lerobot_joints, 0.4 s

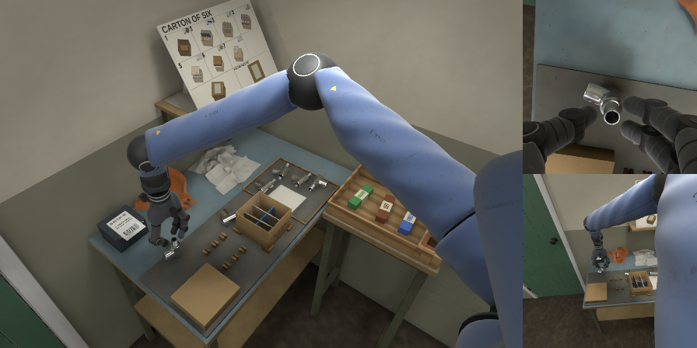R joints 101 10 -121 79 -63 16 -132, 868 5 109, 0 -1 -100, 36 -93 0, 26, tips 0 -25 177, 15 24 178, -15 23 178. Torso joints 750. Base. Camera 147 194 988, 60 -45 -67, -60 -80 0
{"j1.pos": 101.1, "j2.pos": 10.5, "j3.pos": -121.3, "j4.pos": 79.0, "j5.pos": -63.4, "j6.pos": 15.8, "j7.pos": -131.9, "grip.pos": 17, "thumb_x.pos": 0.0, "thumb_y.pos": -25.2, "thumb_z.pos": 176.7, "index_x.pos": 15.2, "index_y.pos": 23.6, "index_z.pos": 177.8, "middle_x.pos": -15.2, "middle_y.pos": 23.5, "middle_z.pos": 178.1, "t1.pos": 749.7, "forward.pos": 0.0, "left.pos": 0.0, "turn_left.pos": 0.0}

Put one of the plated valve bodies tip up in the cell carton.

{"j1.pos": 100.5, "j2.pos": 10.4, "j3.pos": -121.5, "j4.pos": 79.0, "j5.pos": -63.0, "j6.pos": 15.2, "j7.pos": -131.8, "grip.pos": 17, "thumb_x.pos": 0.0, "thumb_y.pos": -25.1, "thumb_z.pos": 176.9, "index_x.pos": 15.2, "index_y.pos": 24.0, "index_z.pos": 177.9, "middle_x.pos": -15.2, "middle_y.pos": 23.8, "middle_z.pos": 178.2, "t1.pos": 749.7, "forward.pos": 0.0, "left.pos": 0.0, "turn_left.pos": 0.0}
